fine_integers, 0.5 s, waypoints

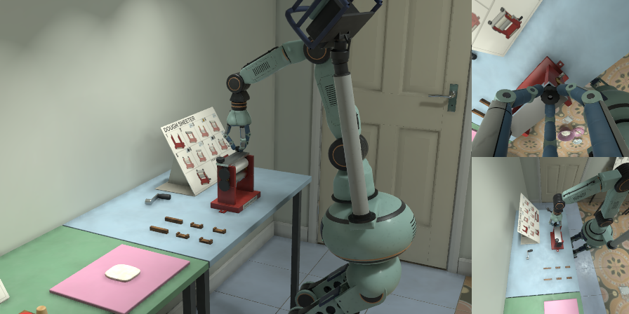R 386 -53 200, -1 0 -100, -100 -8 0, 26, tips 0 -21 146, 17 10 147, -19 10 146. Base. Camera -283 1997 835, 30 -91 -30, -95 -31 -1
38581,-5262,19968,23125,-21255,-98,2589,0,-2070,14582,1735,1048,14680,-1923,1040,14618,0,0,0

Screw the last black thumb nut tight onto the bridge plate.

38533,-5270,20064,30506,-7564,-179,3618,0,-2566,14597,2301,1317,14698,-2296,1306,14645,5,20,0
